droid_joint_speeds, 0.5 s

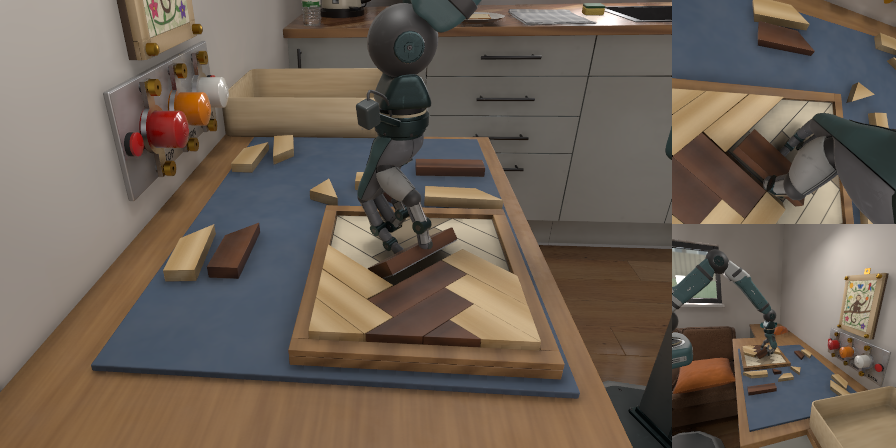R joints 12 37 103 41 53, 538 -62 51, -26 55 -80, 34 -72 -61, 21, tips 16 21 125, 15 72 125, 7 44 65. Torso joints 578. Base. Camera 773 446 382, -24 -85 -48, -96 28 -2

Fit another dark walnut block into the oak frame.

[0.00, -0.02, 0.00, 0.02, 0.00, 0.81, -0.001, -0.011, 0.002, -0.001, 0.010, 0.002, 0.000, 0.000, 0.000, 0.000, 0.000, 0.000, 0.000]
